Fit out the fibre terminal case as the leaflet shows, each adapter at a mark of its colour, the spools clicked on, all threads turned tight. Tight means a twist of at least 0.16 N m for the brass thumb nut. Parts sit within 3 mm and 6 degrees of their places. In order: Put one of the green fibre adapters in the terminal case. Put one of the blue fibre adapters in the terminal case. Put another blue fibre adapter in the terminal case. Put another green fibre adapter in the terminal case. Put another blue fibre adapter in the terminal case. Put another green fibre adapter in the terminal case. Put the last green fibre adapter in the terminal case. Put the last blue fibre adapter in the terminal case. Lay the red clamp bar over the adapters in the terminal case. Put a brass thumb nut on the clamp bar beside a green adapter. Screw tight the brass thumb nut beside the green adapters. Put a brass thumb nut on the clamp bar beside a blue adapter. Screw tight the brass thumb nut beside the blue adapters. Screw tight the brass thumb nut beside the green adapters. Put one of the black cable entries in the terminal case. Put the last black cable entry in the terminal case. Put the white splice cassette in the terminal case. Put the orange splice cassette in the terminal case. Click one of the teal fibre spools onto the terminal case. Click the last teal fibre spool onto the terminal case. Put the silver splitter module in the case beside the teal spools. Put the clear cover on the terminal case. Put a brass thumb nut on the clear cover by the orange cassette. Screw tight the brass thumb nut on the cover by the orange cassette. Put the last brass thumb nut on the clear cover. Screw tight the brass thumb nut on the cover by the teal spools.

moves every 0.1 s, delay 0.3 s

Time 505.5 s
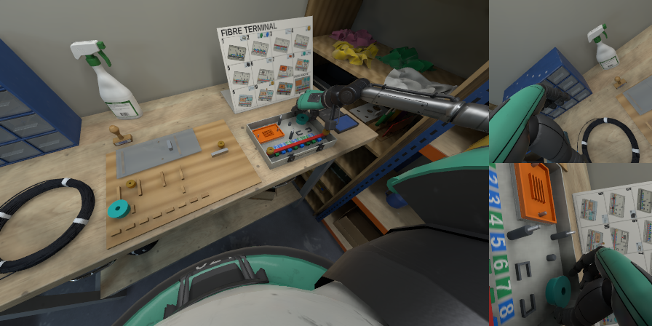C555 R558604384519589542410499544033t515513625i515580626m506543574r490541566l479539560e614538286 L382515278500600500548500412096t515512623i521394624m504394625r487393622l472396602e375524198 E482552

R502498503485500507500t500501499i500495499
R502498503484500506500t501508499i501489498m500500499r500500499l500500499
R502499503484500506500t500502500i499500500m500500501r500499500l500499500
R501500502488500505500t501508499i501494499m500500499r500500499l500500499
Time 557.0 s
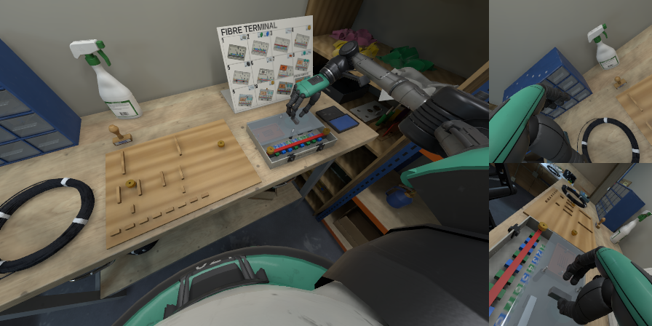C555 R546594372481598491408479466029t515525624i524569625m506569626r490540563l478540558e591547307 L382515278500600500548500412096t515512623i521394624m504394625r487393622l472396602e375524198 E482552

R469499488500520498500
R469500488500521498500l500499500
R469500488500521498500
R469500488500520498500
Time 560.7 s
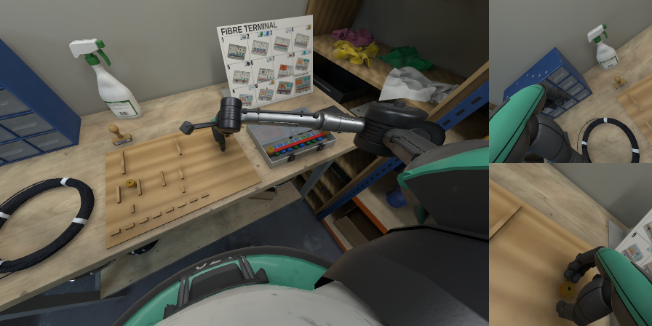C555 R478607347500600500467500594036t515521625i524573625m506573626r490540566l479539559e573557312 L382514278500600500548500412096t515512623i521394624m504394625r487393622l472396602e375524198 E482552

Rt500501500i500499500m500499500
Rt501509498i499494499m500496498r500500499l500501499
Rt502517494i499491497m499492496r500500497l501500497
Rt502518494i499491497
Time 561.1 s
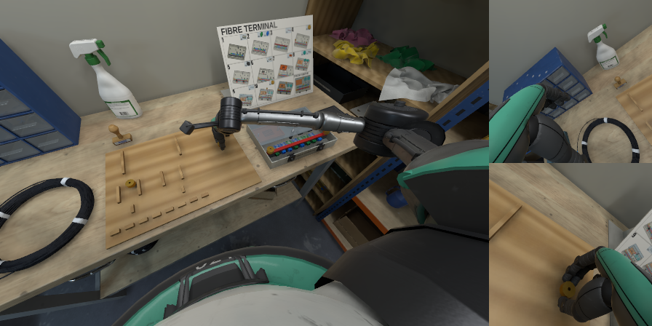C555 R478607347500600500467500594021t515529625i524564626m506565626r490540566l479539559e573557312 L382514278500600500548500412096t515512623i521394624m504394625r487393622l472396602e375524198 E482552

R500497500t501515495r500500497l501501497
R500491500i499491497m500492497r500500497l501501497
R500487500r500500497
R500486500r500500497l500500498
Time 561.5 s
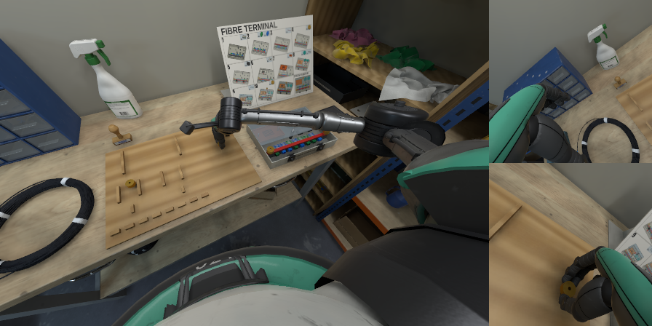C555 R478607347500600500467500594016t516532624i524562625m506564625r490540563l479539557e573557312 L382514278500600500548500412096t515512623i521394624m504394625r487393622l472396602e375524198 E482552

R500489500
Ri498492498r500501497l500500498
hold
hold
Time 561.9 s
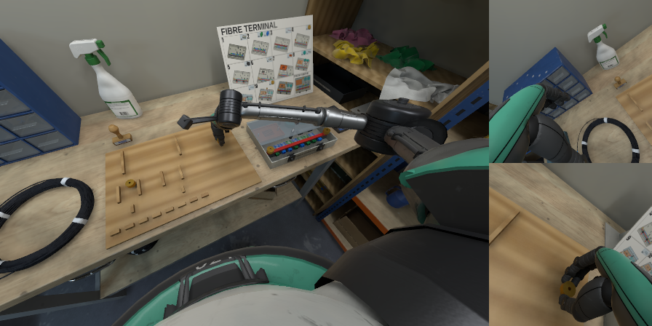C555 R478602347499600500467499594016t515531624i524561625m506564625r490540560l479540554e573556313 L382514278500600500548500412096t515512623i521394624m504394625r487393622l472396602e375524198 E482552

R513495502500506500500t501513496r499501499l500501499
R527491504500513500500i499493498m500493498r499501499
R538491506500517500500t500512497e522492494
R541494507500518500500m500494498r500501499l500501499
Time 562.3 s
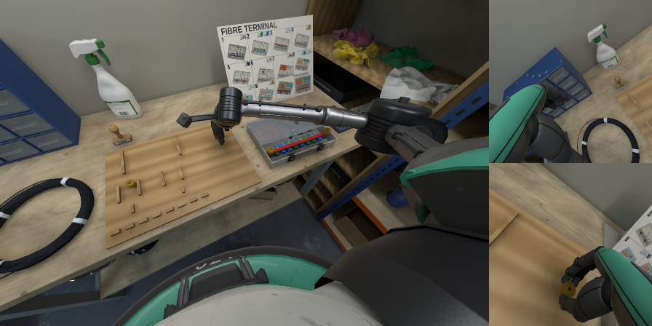C555 R479602347500600500467500595016t515531624i524561625m506564625r491541558l479540552e573555313 L382514278500600500548500412096t515512623i521394624m504394625r487393622l472396602e375524198 E482552

R543495508500519500500t500511497i499494498
R543495507500520500500t501510497i499495498m500495498r500501499
R542495507500520500500t501509498i499496499m500496499r500501499
R542495507500520499500t501508498
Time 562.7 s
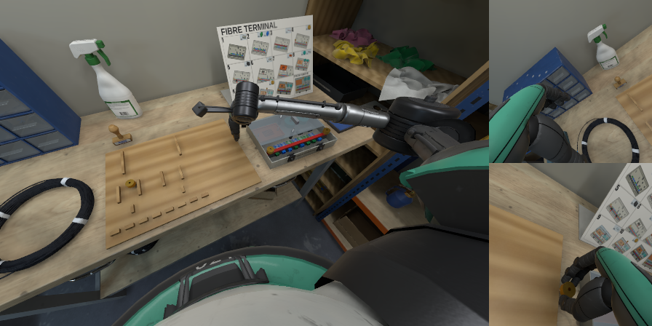C555 R492599349499600501488499599016t515531624i524561625m506563625r490542557l478541551e581553311 L382514278500600500548500412096t515512623i521394624m504394625r487393622l472396602e375524198 E482552

R542495508500519499500e519491490
R542495507500519500500t501507498e518490490
R542495507500520500500t501506499i499497499m500497499e517491490
R542496507500520500500t501505499r500500501l500500501
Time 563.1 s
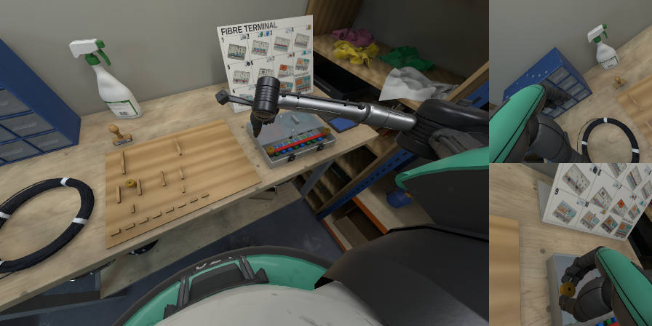C555 R512597353499600502520499598017t515530624i524561625m507564625r490543556l478542551e590551306 L382514278500600500548500412096t515512623i521394624m504394625r487393622l472396602e375524198 E482552

R542495508500519499500
R541496508500519499500
R536496506500517500500m500498499r500500501l501499501
R529497504500513500500t500505499i500498499
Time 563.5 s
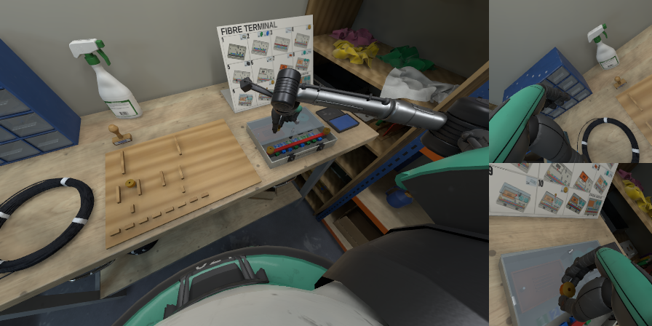C555 R529595356498600502547499588018t515530624i524561625m507564625r490543556l478542551e598547302 L382514278500600500548500412096t515512623i521394624m504394625r487393622l472396602e375524198 E482552

R517497503500508499500r500499501l501499501
hold
Rt500506498i499497499m500497499
Rt501507498i499496499r499501499l500501500
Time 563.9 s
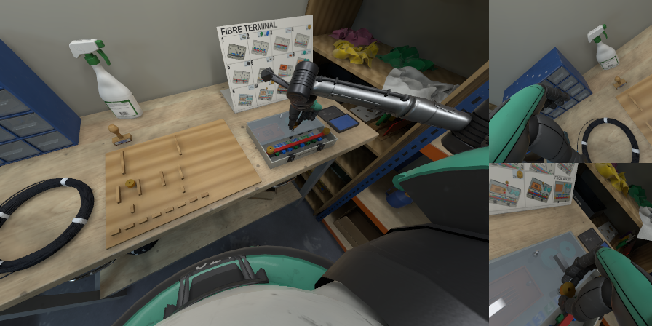C555 R542593359499600503563499577018t515530624i524561625m507564625r490542557l479541552e603545298 L382514278500600500548500412096t515512623i521394624m504394625r487393622l472396602e375524198 E482552

Rt501509498i499495499m499495499l500501499
Rt501510497i499494498m499494498
R500500501t501512497i499493498r500501499
R499501502500501500500t501511497i499494498l500500499
